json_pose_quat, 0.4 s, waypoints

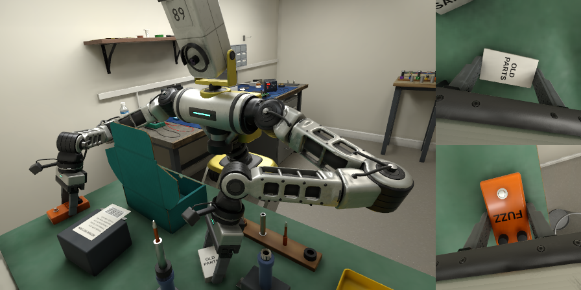R 489 -251 21, 30 -1 -95, -2 -100 0, 56. L 360 243 15, 25 -17 -95, -56 -83 0, 79. Base. Camera 635 534 467, -68 -62 -39, -65 76 -6
{"right": {"position": [0.489, -0.251, 0.021], "rotation": [0.003, 0.989, -0.010, 0.150], "gripper": 0.056}, "left": {"position": [0.360, 0.243, 0.015], "rotation": [0.045, 0.945, -0.287, 0.147], "gripper": 0.079}, "base": [0.000, 0.000, 0.000]}

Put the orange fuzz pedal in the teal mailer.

{"right": {"position": [0.489, -0.252, 0.056], "gripper": 0.053}, "left": {"position": [0.363, 0.239, 0.058], "rotation": [0.049, 0.937, -0.312, 0.146], "gripper": 0.077}}
